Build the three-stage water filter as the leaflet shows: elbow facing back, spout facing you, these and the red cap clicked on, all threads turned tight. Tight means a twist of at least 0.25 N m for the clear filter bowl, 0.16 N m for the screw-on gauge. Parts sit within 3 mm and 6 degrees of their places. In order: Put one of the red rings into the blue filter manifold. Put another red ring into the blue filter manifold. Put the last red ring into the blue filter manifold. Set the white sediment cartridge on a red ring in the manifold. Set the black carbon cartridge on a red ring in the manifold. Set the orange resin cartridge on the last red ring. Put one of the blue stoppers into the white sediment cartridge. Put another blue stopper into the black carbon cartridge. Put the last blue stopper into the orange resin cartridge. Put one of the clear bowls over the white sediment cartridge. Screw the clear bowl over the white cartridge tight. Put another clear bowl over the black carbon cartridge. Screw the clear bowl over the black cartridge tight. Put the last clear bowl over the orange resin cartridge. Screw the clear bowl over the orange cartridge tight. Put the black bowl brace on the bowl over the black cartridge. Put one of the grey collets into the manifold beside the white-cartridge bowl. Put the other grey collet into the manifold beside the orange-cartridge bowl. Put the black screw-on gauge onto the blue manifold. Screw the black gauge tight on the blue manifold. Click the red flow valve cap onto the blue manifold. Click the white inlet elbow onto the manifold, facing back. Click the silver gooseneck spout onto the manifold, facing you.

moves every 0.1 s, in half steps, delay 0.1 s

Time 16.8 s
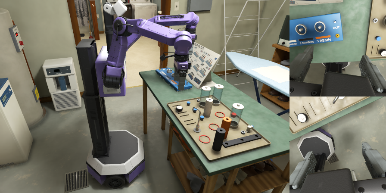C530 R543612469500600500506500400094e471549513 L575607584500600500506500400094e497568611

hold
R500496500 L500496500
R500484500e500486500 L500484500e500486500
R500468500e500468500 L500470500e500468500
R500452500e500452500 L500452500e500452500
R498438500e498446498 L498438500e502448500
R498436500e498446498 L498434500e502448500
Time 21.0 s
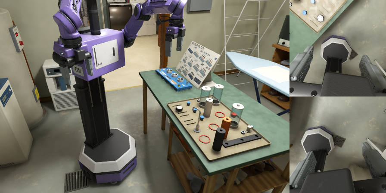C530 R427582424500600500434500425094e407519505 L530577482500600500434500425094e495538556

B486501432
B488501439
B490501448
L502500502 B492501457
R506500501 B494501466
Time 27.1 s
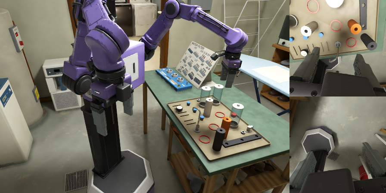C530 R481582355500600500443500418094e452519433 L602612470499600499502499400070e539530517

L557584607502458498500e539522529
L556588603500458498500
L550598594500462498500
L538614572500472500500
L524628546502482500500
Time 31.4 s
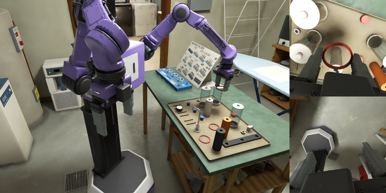C530 R481582354500600500443500418094e452519433 L613637509501600500541500409059e547534530

L444506630
L442514633500498502500
L440518633
L440520633502496502500e465484538
L440524633e473486516
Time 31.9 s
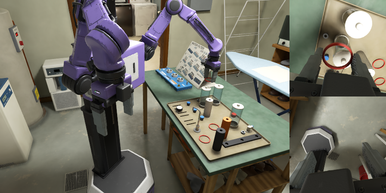C530 R481582355500600500443500418094e452519433 L602637535500600499542499409059e538528544

L440526633e482490500
L442528631502498500500e492496500
L442528631e499500504
L442528633502498500500e508506509
L442528633e515512513
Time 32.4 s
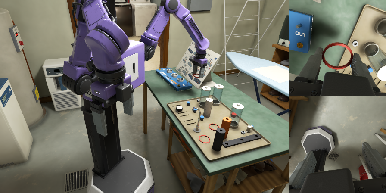C530 R481582355500600500443500418094e452519433 L589643565500600500543499410059e535526548

L442528633502496500500e520518518
L444528632e526524525
L442528631e529528531
L442528631502498502500e532534536
L442528633e535542540
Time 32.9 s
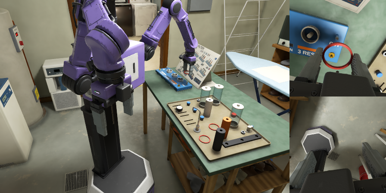C530 R481582355500600500443500418094e452519433 L577649593501600500545499411059e539531554

L444530632502498500500e536550544
L444530630500498500500e537556548
L442528631e537564551
L442528631502498500500e527566560
L442528631502498500500e518570568
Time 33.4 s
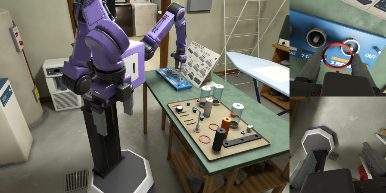C530 R481582355500600500443500418094e452519433 L566655617500600499546499411059e545540562

L445532628502496500500e509574572
L448536621e505582573
L456542603e503580563
L465544577
L479536547
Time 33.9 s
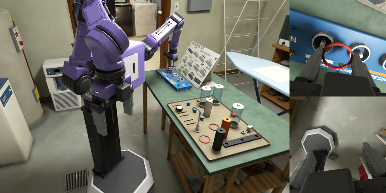C530 R481582355500600500443500418094e452519433 L555661643500600499548499412059e548556577

L488522523
hold
hold
hold
hold
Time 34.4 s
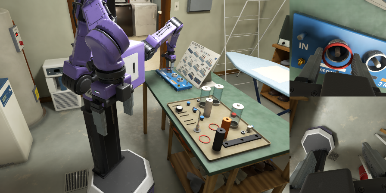C530 R481582355500600500443500418094e452519433 L552666649500600500548500412059e547562581

L500502500
L500504500
L500508500
L500512500
L500514500
L500516500
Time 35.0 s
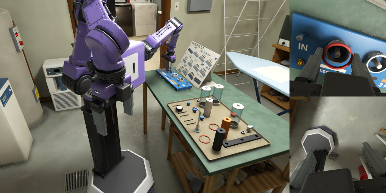C530 R481582355500600500443500418094e452519433 L552668649500600500548500412059e547563582

L500514500
L500514500
L500514500
L500514500
L500514500
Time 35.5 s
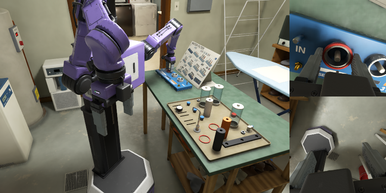C530 R481582355500600500443500418094e452519433 L552671649500600500548500412059e547565583

L500514500
L498514498
L498514498
L500510500
L500506500
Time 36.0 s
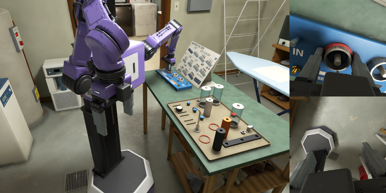C530 R481582355500600500443500418094e452519433 L552674649500600500548500412059e547566584

hold
hold
L500502500500500500511
hold
hold
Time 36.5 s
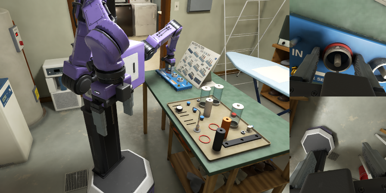C530 R481582355500600500443500418094e452519433 L552674649500600500548500412070e547567584

hold
L502494500
L504458497
L510422490500504500500
L529406465500510500500
L548414437500518500500
L567438410500526500500
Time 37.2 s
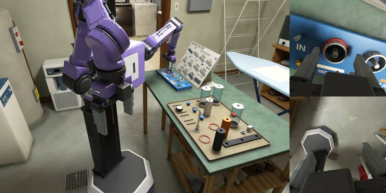C530 R481582355500600500443500418094e452519433 L555663646501600500545500411070e548557577

L576456396500532500500
L580468385498534500500e521450414
L579472379498534502500
L576474376498534502500
L573474372498534500500
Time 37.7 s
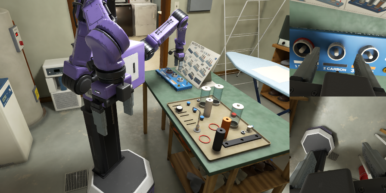C530 R481582355500600500443500418094e452519433 L569654627501600501527500404070e551547563

L571474369498534500500
L568474367498534500500
L563474364498534500500e495470407
L559474363500534500500
L554474360500534500500
